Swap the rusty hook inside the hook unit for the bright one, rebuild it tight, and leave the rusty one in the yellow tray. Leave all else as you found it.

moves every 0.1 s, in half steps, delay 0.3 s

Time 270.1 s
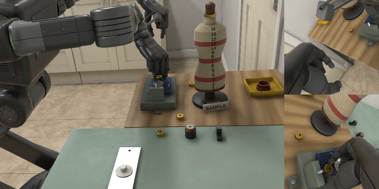C529 R504612489500600499575500434012t514527624i516565626m506544569r490540562l478540555e475548429 L506593542500600500421500561018t515476625i516430626m506456574r490459566l478461560e443548622

R497498498501370498500r500500502l501499502
R498498499501376498500t501500500m500500502l501499502e462486406
R497498498503384499500m500500502r500500502l501499502
R498496499502406501500t501504501i501494500m500500503r500500503l500500503
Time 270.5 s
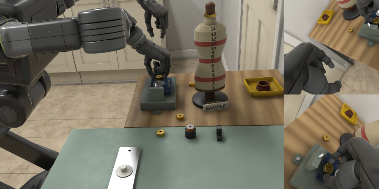C529 R503612489499600499599501511013t514527624i515566626m506544571r490540563l478540556e471545409 L506593542500600500421500561018t515476625i516430626m506456574r490459566l478461560e443548622

R500496500503440499500t500504500
R500496500503470499500t500505500i500498499
R498498499503488499500
Rt501506499i501492498r500500499
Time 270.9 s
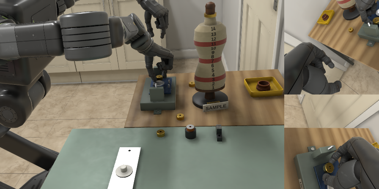C529 R503612489500600499574501567009t515529625i515565626m507543573r490540566l479539559e466543399 L506593542500600500420500561018t515476625i516430626m506456574r490459566l478461560e443548622

Rt501510497i502486497m500500497r500500497l500500498
Rt500508498i502488498l501500497
Rm500500497r500500497
Rm500500497r500500497l501501497
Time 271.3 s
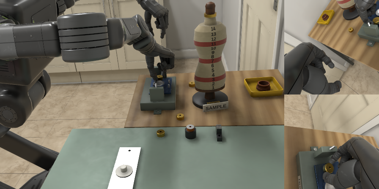C529 R503612489500600500571500571008t516531625i515564626m507544573r490540565l479539559e465544398 L506593542500600500420500561018t515476625i516430626m506456574r490459566l478461560e443548622

Rt500509497i501489497m500500497r500500497
R497498498m500500497r500500497l500500498
Rt500510497m500500497r500500497l500500498
Ri502488496m500500497l500500498
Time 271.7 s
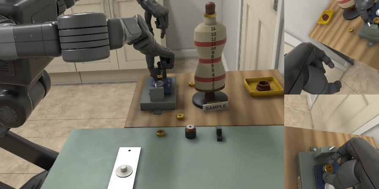C529 R503612489500600500571500571008t515530624i515563626m507544569r490540561l479540555e465544398 L506593542500600500420500561018t515476625i516430626m506456574r490459566l478461560e443548622

Rm500500497r500501498l500501498
Rt501510497m500500497r500501498l500501498
R497498498500502500500t501513497i502486496
R497496498500508500500t501514496i503484495m500501498r499501499l500501499
R497498498499520502500i503483495l500501499
R497498498499554502500t501514496r499501499
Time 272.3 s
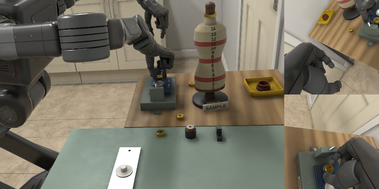C529 R503612489500600500571500571008t515531624i515563626m507544564r491541557l479541552e465544398 L506593542500600500420500561018t515476625i516430626m506456574r490459566l478461560e443548622

R496498500500588500500r500502499
R497498498498616499500
R498498499498626499500e540514595
R498498499498630499500
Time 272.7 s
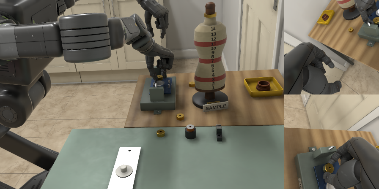C529 R503612489499600500584501554007t514532624i516563626m507545563r490542556l478542551e467545401 L506593542500600500420500561018t515476625i516430626m506456574r490459566l478461560e443548622

R498498499498630499500e533518614
R497498498498632499500e525514615
R497498498498630499500t503512496i502486495e516492611
R497496498498598499500t501505499i500494499
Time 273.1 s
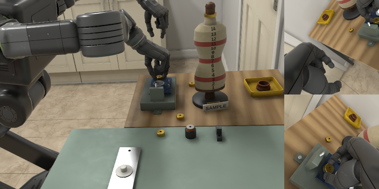C529 R503612489500600500598500478008t514531624i516563626m507545563r490543556l478542551e474549419 L506593542500600500420500561018t515476625i516430626m506456574r490459566l478461560e443548622

R497496498498558499500t499500500i500501500
R497498498500520500500t500499500i500502500e502518513
R497498498500492500500t500499500i500502500
R497498498500452500500t500498500i500502500
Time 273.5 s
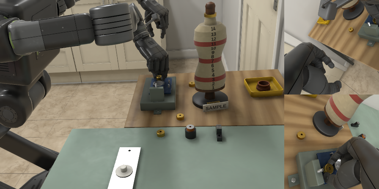C529 R503612489500600500557500418009t514530624i516563626m507545563r490543556l478542551e476549435 L506593542500600500420500561018t515476625i516430626m506456574r490459566l478461560e443548622

R498496499500410500500t500496500i500503500
R499498497500382500500t500497500
R499498497500370500500m500499502r500499502l500499501
R498498499502370501500t501500500m500499506r500498504l500498504e471482388
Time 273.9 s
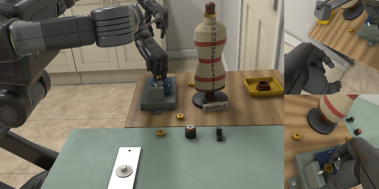C529 R503612489500600500567500426012t514528625i516566626m507545563r490543556l478542551e475548430 L506593542500600500421500561018t515476625i516430626m506456574r490459566l478461560e443548622

R498498499502372501500t501501500i499499499r500499503l500499503
R498496499503378499500m499500506r500499506l501499505e462488406
R497498498503384499500m499500503r500499505
R497496498503404499500t501506500i500495500m500500506r500499506l501499505
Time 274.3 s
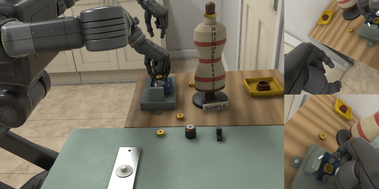C529 R503613489499600499600501499015t514526625i516568626m507544566r490541559l478540553e471545410 L506593542500600500421500561018t515476625i516430626m506456574r490459566l478461560e443548622

R499496497503434499500
Ri500499500m500500503
R498498499500498500500i500501500
R497498501500530500500t500505498i501493498
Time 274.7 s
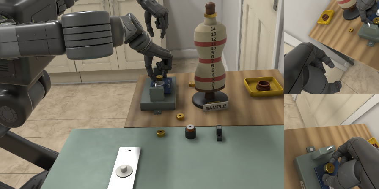C529 R503612489500600499577500564010t515529625i515567626m506543572r490540565l479539558e466543398 L506593542500600500420500561018t515476625i516430626m506456574r490459566l478461560e443548622

R497498501500568500500t500510497i502486497m500500497r500500497l500500498
R500498500500602500500t501514495i503482495l501500497
R498498499501620498500i502484495m500500497r500500497
R498498499499628497500m500500497r500500497l501501497e539514600
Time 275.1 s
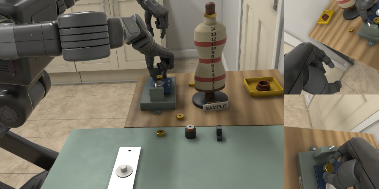C529 R503612489500600499579500561008t515532624i515565626m506543574r490540566l479539559e467544400 L506593542500600500420500561018t515476625i516430626m506456574r490459566l478461560e443548622

R498496499498630499500t503514496m500500497r500500497
R499496497498630499500m500500497r500500497l500500498e530518615
R497498498497630501500i502486496m500500497r500500497l500500498e521504614
R497498498498618499500t501510497i501491497m500500499r500500499e512490602
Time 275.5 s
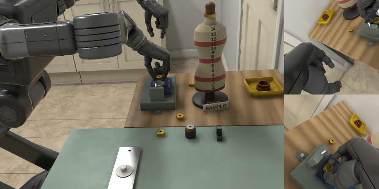C529 R503612489500600501599500490007t514532624i515563625m506544570r490540562l479540556e473548416 L506593542500600500420500561018t515476625i516430626m506456574r490459566l478461560e443548622

R497496498498584499500t500502499i500498499m500500501r500500501l500500501
R497496498498544499500t499499500i500501500m500500502
R498496496500508500500t500498500i500501500e500512507
R497498498500476500500t500498500i500502500e499510483
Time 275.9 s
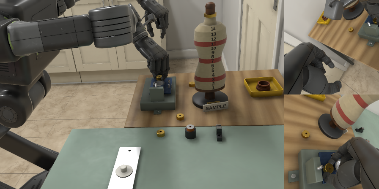C529 R503612489500600500562500421007t515531624i515564625m507544567r490540559l479540553e476548434 L506593542500600500420500561018t515476625i516430626m506456574r490459566l478461560e443548622

R499498497502434501500i500502500
R498500499502396501500t500499500
R499498497500376500500t500499500
R497498498500370500500m500500502r500500502l500500502e477476394
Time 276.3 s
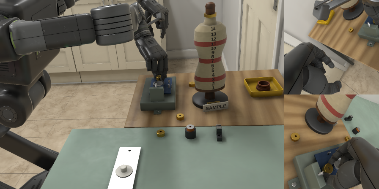C529 R503612489500600500561500420011t515529624i515566625m507544569r490540561l479540555e476549432 L506593542500600500421500561018t515476625i516430626m506456574r490459566l478461560e443548622

R498496499501370498500t500499500r500500503
R498496499503372499500m500500502r500501503l501499502e462486394
R498496499503378499500m500500502r500500502l500500502
R497498498502388501500t501501500i500498500m500500504r500500503l500500503
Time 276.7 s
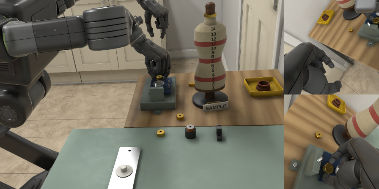C529 R503613489499600499599500486012t515528624i515567625m507544570r490540562l479540556e472545413 L506593542500600500420500561018t515476625i516430626m506456574r490459566l478461560e443548622

R498498499503416499500t500505500i500495500l500500502e477488457
R501496498503450499500i500497500
R500496500503484499500t500504500i500500499
R498498499500508500500t500501500i500497499
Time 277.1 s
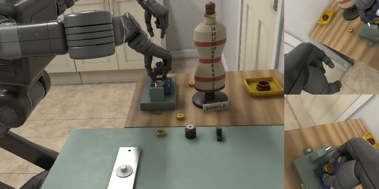C529 R503613489500600499581501559012t515528624i515567626m507543573r491540566l478539559e466544399 L506593542500600500420500561018t515476625i516430626m506456574r490459566l478461560e443548622

R497498498500546500500t500506498i501491498m500500498r500500499l500500499e510520514
R498498499500582500500t501511497i502486497m500500497r500500497l501500497
R498498499500610500500t501513496i502484496m500500497
R498496499500624500500t502512496m500500497r500500497e538512590
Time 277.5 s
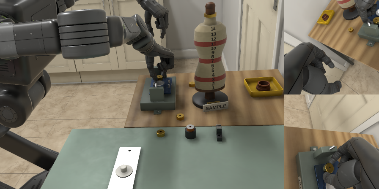C529 R503612489500600500575500566009t515530625i515566625m507544575r490540566l479539560e466543399 L506593542500600500420500561018t515476625i516430626m506456574r490459566l478461560e443548622

R498498499498628499500t502513496m500500497r500500497l501500497
R498498499498630499500m500500497e534514613
R497498498498630499500m500500497r499500497e526518617
R497498498498630499500t502513496i502487496l500500498e516494614
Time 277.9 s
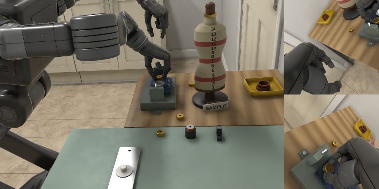C529 R503612489499600500600501502007t515532624i515564626m507544571r491540563l479539557e472547413 L506593542500600500420500561018t515476625i516430626m506456574r490459566l478461560e443548622

R497496498498606499500t501506498i501494498m500500499r500500499l500500499
R497496498498568499500t499500500i500501500m500500502r501500501l500500501
R497498498500530500500t500499500m500500502
R498498496500510500500t500498500i500501500
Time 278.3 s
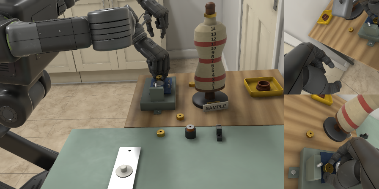C529 R503612489500600500569500427007t515531624i515563626m507544568r490540560l479539554e476548433 L506593542500600500420500561018t515476625i516430626m506456574r490459566l478461560e443548622

Rt500498500i500502500
R498498499t500498500
hold
Rm500500501r499500501l500500501
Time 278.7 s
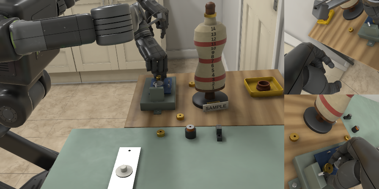C529 R503612489500600500551500414011t515529624i515565626m507544569r491540561l479539555e476549435 L506593542500600500420500561018t515476625i516430626m506456574r490459566l478461560e443548622

hold
R500498500
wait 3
R498498499500494500500
R498498499500480500500
R498498499500440500500t502498500e496470465
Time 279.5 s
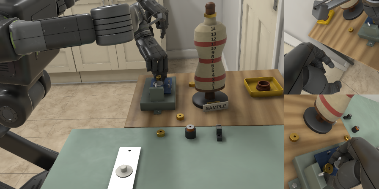C529 R503612489500600500552500414012t514528624i515567626m507544570r490540562l479539556e476549435 L506593542500600500420500561018t515476625i516430626m506456574r490459566l478461560e443548622

R498498499500402500500
R498496496500378500500t501499500e484458408
R498498496500372500500m499500502r500500502l500500502
R498498496502372501500e470480392
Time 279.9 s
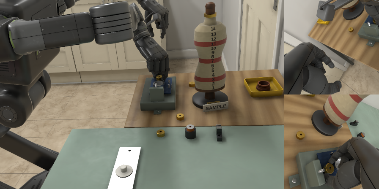C529 R503613489500600500577500436013t515527624i515567626m507544570r490540562l479539556e475545429 L506593542500600500420500561018t515476625i516430626m506456574r490459566l478461560e443548622

R498498499502372501500m499500502r500500502
R498496499503380499500m500500502r500500502l500500502e464494407
R498498499503386499500i500498499m500500502
R498496499503410499500t499504500i500494500e475486454
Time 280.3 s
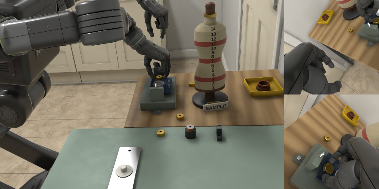C529 R503613489499600499599501513014t516526624i515567626m506544572r490540564l479539558e470541410 L506593542500600500420500561018t515476625i516430626m506456574r490459566l478461560e443548622

R501496498503442499500i500495500
Rt500504500i500501500
R498500499500502500500t500504500
R497500498500540500500t500503499i501493498e509528508
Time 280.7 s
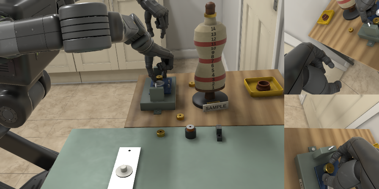C529 R503612489500600499574500568010t515529624i515565626m506544574r490540566l478539559e466539400 L506593542500600500420500561018t515476625i516430626m506456574r490459566l478461560e443548622

R497498501500580500500t500508498i501487497m500500497r500501498l501500498
R500498500500612500500t501512496i502481495r500500497
R500496500500626500500m500500497l501500497
R498496499499630497500i502484495m500500497r500500497e539514604
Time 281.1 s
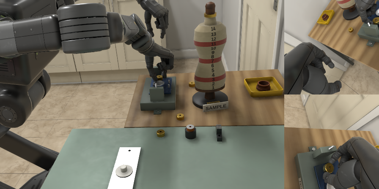C529 R503613489500600500585500552008t515531624i515564625m506544574r490540565l479539559e467543401 L506593542500600500420500561018t515476625i516430626m506456574r490459566l478461560e443548622

R497498498498632499500t502513496i502485495m500500497r500500497l501500498e534506620
R497496498498632499500t503513496m500500497r500500497l500500498e526506617
R497496498498632499500m500500497r500500497l500500498e518510612
R497496498498610499500t501507498i501493498m500500499r500500499l500500499
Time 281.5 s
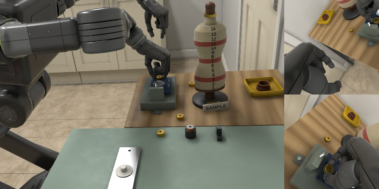C529 R504613489500600500596500474008t514530624i515562625m506544569r490540561l479539556e473546418 L506593542500600500420500561018t515476625i516430626m506456574r490459566l478461560e443548622

R496496500498572499500t499500500i500500501m500500502r500500502l500500501
Rt500499500i500501500m500500502r500500502
R497496498500502500500t500498500i500501500
R498498499499466502500t500498500i500501499e499506478
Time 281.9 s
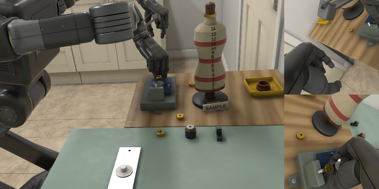C529 R503613489500600500557500418009t514530624i515563626m506544568r491540560l479539554e476549434 L506593542500600500420500561018t515476625i516430626m506456574r490459566l478461560e443548622

R499498497500422500500t500498500
R499500497500388500500t500499500i500501499
R498498496500374500500e482472397
R497498498500372500500i499502500m500500501r500500501l501500501
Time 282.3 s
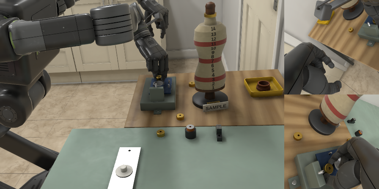C529 R503612489500600500570500429012t514528624i515566626m506544569r491540561l479539555e476549431 L506593542500600500421500561018t515476625i516430626m506456574r490459566l478461560e443548622

R498496499502372501500t501500500i500501500m500500502r500500502l500500502e466482392
R498496499502374501500m500499503
R498496499503380499500m500499503r500500502l500500502e463488416
R497498498503396499500t501502500i500498500m500500504r499501503l500500503
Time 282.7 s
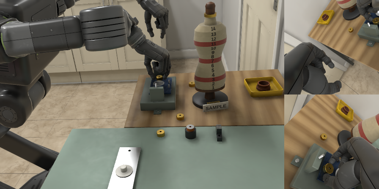C529 R503613489499600499600501503013t514527624i515567625m506544570r491540562l479539556e471545411 L506593542500600500420500561018t515476625i516430626m506456574r490459566l478461560e443548622

R501496498503426499500t500504500i500496500
R501496498503460499500
R500498500502492501500t500503500i500501500
R497498501500518500500i500497499
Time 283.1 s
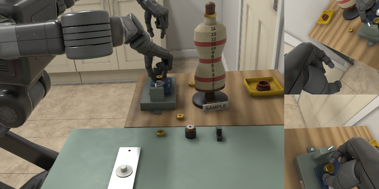C529 R503612489500600499576500565010t515529624i515566625m507543574r490540565l479539559e466543399 L506593542500600500420500561018t515476625i516430626m506456574r490459566l478461560e443548622

R497498501500558500500t500507498i501492498m500500497r500500498l501500498
R498498499500592500500t501512496i502486496r500500497
R498498499500616500500t502511497i502488497m500500497l501500497
R499498497498626499500t503512496i502487496m500500497r500500497l501500497
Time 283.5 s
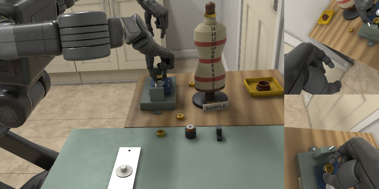C529 R503612489500600500581501559008t515531624i515564625m507544574r490540566l479539560e466544400 L506593542500600500420500561018t515476625i516430626m506456574r490459566l478461560e443548622

R498498499498630499500m500500497r500500497e537514610
R498498499498630499500m500500497l500500498
R498496499498632499500t502512497m500500497r500500497l500500498e524510616
R498496499498626499500t502510497i502490497e515504608
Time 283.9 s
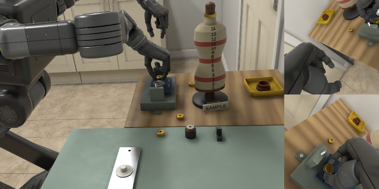C529 R503613489499600500599501486007t515531624i516563625m507544570r490540562l479539556e473548415 L506593542500600500420500561018t515476625i516430626m506456574r490459566l478461560e443548622

R498496499498598499500t501504499i501496499m500500501r500501500l501500500
R497496498498558499500t500499500i500501500r500500502l500500501
R497498498498518499500
R498496496500490500500t501499500i500501500l500500501e500488500
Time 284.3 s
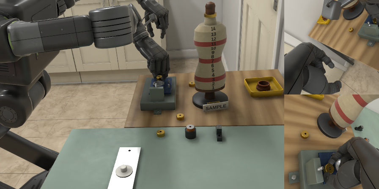C529 R503612489500600500561500421008t514531624i516563625m507544567r490540559l479539554e476549433 L506593542500600500420500561018t515476625i516430626m506456574r490459566l478461560e443548622

R499498497500448500500e496466472
R499498497500408500500
R499498497500380500500e486462413
R497498498500372500500
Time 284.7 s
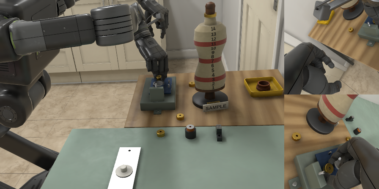C529 R503613489500600500563500422010t514529624i516565625m507544569r490540561l479539556e476548433 L506593542500600500421500561018t515476625i516430626m506456574r490459566l478461560e443548622

R497498498500370500500e471480390
R497496498500370500500
R498496499502378501500i499499500e463490404
R498496499502384501500
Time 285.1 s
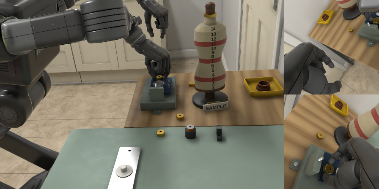C529 R503613489500600499600500491011t515529624i516566625m507544569r490540561l479539556e472542415 L506593542500600500421500561018t515476625i516430626m506456574r490459566l478461560e443548622

R498498499503406499500t500503501i499501500m499500505r500500505l500500504e474488451
R499498497503438499500
R501496498503470499500t500503500
Rt500501500i500499500
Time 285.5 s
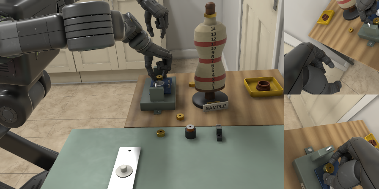C529 R503613489500600499580501561010t515529624i515566625m507544570r490540562l479539556e466540401 L506593542500600500420500561018t515476625i516430626m506456574r490459566l478461560e443548622

Rt500506498i501494499r500500499l501500499
Rt501511496i502489497m500500497r500500497l501500497
R497498501t501515495i502487496
Rm500500497r500500497
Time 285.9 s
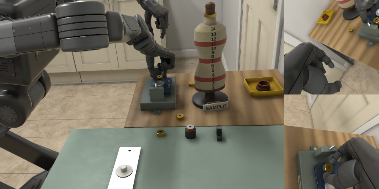C529 R503612489500600500571500571009t515531625i515565625m506544574r490540566l478539559e465539399 L506593542500600500420500561018t515476625i516430626m506456574r490459566l478461560e443548622

R497498501500508500500m500500497r500500497l501500498
R497498501500520500500m500500497l501500498
R497498501500556500500m500500497r500500497l500500498e514532516
R497498501500594500500m500500497r500500497l500500498
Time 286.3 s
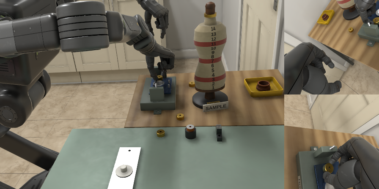C529 R503613489500600500572500570007t515531624i515564625m506544570r490540562l479539556e465539399 L506593542500600500420500561018t515476625i516430626m506456574r490459566l478461560e443548622

R498498499500620500500
R500496500498628499500t504514496m500500497r500501497l500501498e539514600
R500496500498632499500
R500496500498632499500m500500497l500501498e531504621
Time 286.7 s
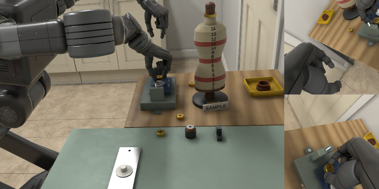C529 R503613489499600500596501527007t513532624i515564625m506544567r490540559l479540554e469545405 L506593542500600500420500561018t515476625i516430626m506456574r490459566l478461560e443548622

R499496497499632497500
R499496497497626498500t503512497i501491498m500501499r500501499e515508606
R498496499498596499500t501505499i500497499m500500501
R498496499498558499500t499500500i500501500r500500501l500500501
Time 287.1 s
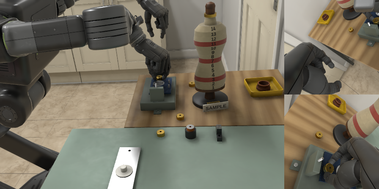C529 R503613489499600501585501447007t514532624i515564625m506544563r491541557l479541552e475547425 L506593542500600500420500561018t515476625i516430626m506456574r490459566l478461560e443548622

R498498496498520499500t500499500i500501500r500499501
R498498496498490499500t500498500i500501500e500508496
R499498497500446500500t501499500
R499498497502406501500
